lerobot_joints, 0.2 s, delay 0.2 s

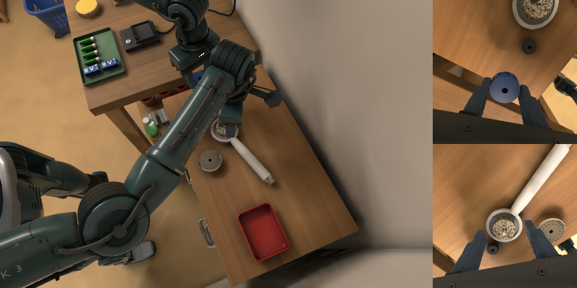R joints 67 -2 -52 44 46 -96 -118, 592 -41 82, 0 0 -100, -46 -89 0, 60. L joints 82 17 -93 64 -94 83 152, 565 100 90, -1 0 -100, -96 -27 1, 43. Torso joints 505. Base. Camera 472 -304 636, 11 37 -92, 92 -38 -5
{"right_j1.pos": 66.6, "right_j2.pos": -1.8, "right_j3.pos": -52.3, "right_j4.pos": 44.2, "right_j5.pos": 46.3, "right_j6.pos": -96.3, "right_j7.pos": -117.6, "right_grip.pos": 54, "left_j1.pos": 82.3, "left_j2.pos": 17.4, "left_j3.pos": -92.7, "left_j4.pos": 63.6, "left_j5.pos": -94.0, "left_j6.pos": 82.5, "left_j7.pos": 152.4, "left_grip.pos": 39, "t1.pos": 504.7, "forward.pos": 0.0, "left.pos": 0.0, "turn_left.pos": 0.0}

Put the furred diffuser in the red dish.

{"right_j1.pos": 66.8, "right_j2.pos": -3.0, "right_j3.pos": -52.9, "right_j4.pos": 43.4, "right_j5.pos": 46.3, "right_j6.pos": -96.0, "right_j7.pos": -119.6, "right_grip.pos": 54, "left_j1.pos": 82.3, "left_j2.pos": 17.4, "left_j3.pos": -92.7, "left_j4.pos": 63.6, "left_j5.pos": -94.0, "left_j6.pos": 82.5, "left_j7.pos": 152.4, "left_grip.pos": 32, "t1.pos": 504.6, "forward.pos": 0.0, "left.pos": 0.0, "turn_left.pos": 0.0}
